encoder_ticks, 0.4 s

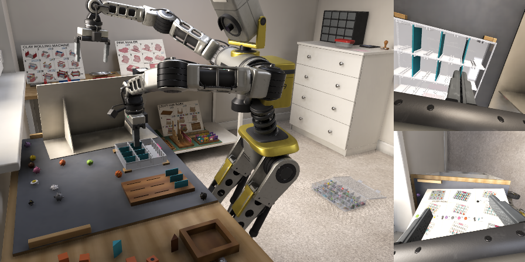R joints 125 29 -125 46 -59 92 74, 587 -318 317, 15 0 -99, -88 -45 -13, 110. L joints 99 6 -112 83 101 -70 84, 444 -19 51, 0 0 -100, 19 -98 0, 1. Torso joints 361. Base. Camera 501 1127 551, -23 -90 -37, -97 24 1
3474,2375,622,2568,1380,3094,2884,110,3169,2121,775,2995,3202,1246,3007,1,361,0,0,2048

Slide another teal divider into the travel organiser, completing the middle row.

3474,2375,622,2568,1380,3095,2884,110,3161,2116,764,2990,3197,1259,3008,0,361,0,0,2048
